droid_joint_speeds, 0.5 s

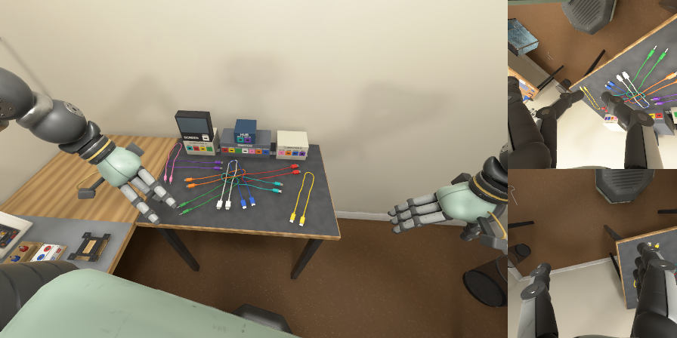R joints 144 57 -139 125 -74 21 59, 424 -330 276, 0 0 -100, 0 100 0, 126, tips 0 -75 145, 23 74 147, 0 74 147, -23 74 147. L joints 111 97 -90 135 -83 33 9, 336 316 300, 7 -49 -87, 61 71 -35, 26, tips 0 23 145, 23 -102 129, 0 -21 147, -23 -102 129. Torso joints 798. Base. Camera 130 21 701, 64 17 -75, 25 -97 0

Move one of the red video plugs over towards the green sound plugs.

[0.00, 0.00, 0.00, 0.00, 0.00, 0.00, 0.00, 0.00, 0.000, 0.000, 0.000, 0.000, 0.000, 0.000, 0.000, 0.000, 0.000, 0.000, 0.000, 0.000, 0.45, -0.34, -0.44, 0.02, -0.03, -0.08, 0.05, 0.80, 0.000, 0.000, 0.000, 0.000, 0.000, 0.000, 0.000, 0.000, 0.000, 0.000, 0.000, 0.000, 0.000, 0.000, 0.000, 0.000]
